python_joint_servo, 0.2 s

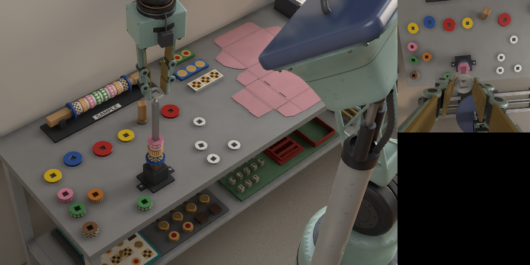R joints -11 19 120 0 41 23, 620 112 357, 0 0 -100, -22 -98 0, 37. Torso joints 151. Base. Camera -367 886 1463, 51 -48 -71, -65 -76 4
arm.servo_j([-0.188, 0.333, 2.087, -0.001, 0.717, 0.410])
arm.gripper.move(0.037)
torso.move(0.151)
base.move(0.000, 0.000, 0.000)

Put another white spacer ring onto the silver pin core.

arm.servo_j([-0.189, 0.344, 2.095, -0.001, 0.697, 0.420])
arm.gripper.move(0.031)
